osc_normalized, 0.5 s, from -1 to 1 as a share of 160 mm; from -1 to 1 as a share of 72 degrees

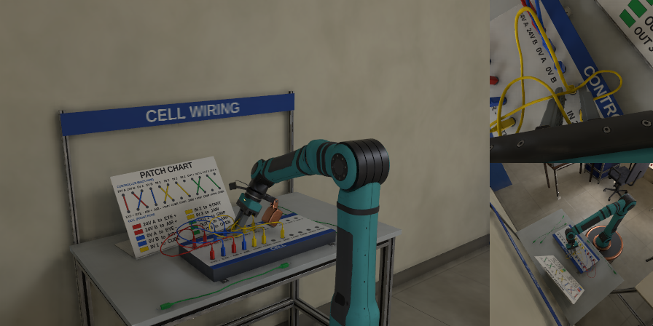R 602 -7 70, 16 47 -87, 95 -30 1, 23. Camera -680 878 694, 79 -57 -24, -59 -81 -2

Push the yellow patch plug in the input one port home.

[-0.042, -0.122, 0.175, 0.000, 0.000, 0.000, 0.58]
